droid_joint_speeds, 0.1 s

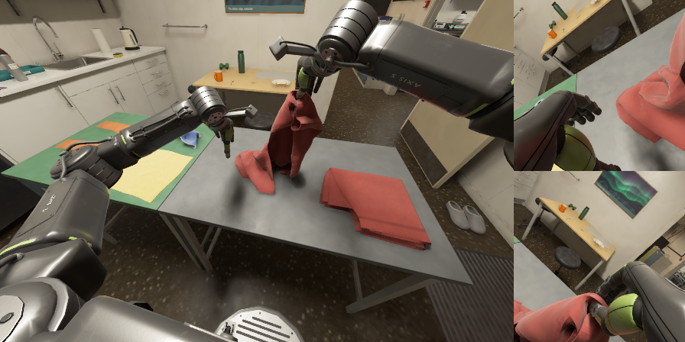R joints 111 15 -87 79 -117 67 -124, 618 34 1151, 33 9 -94, 91 25 34, 0, tips 18 47 121, 19 61 126, 4 57 125, -13 51 121, -28 53 109. L joints 78 47 -64 101 51 -91 61, 566 250 969, 0 0 -100, -96 -27 0, 76, tips 15 -2 125, 21 -94 126, 4 -91 126, -12 -93 122, -28 -94 107. Torso joints 360. Base. Head 15 44. Camera 103 23 1333, 70 19 -69, 26 -97 0

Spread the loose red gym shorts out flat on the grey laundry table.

[0.00, 0.00, 0.00, 0.00, 0.00, 0.00, 0.00, 1.00, 0.000, 0.000, 0.000, 0.000, 0.000, 0.000, 0.000, 0.000, 0.000, 0.000, 0.000, 0.000, 0.000, 0.000, 0.000, -0.23, -0.29, -0.18, -0.37, -0.39, 0.19, 0.31, 0.30, 0.002, 0.019, 0.001, 0.000, 0.015, 0.001, 0.000, 0.042, -0.001, 0.000, 0.014, 0.000, 0.000, 0.000, 0.000, 0.000, 0.000, 0.000, 0.00, 0.00, 0.00]
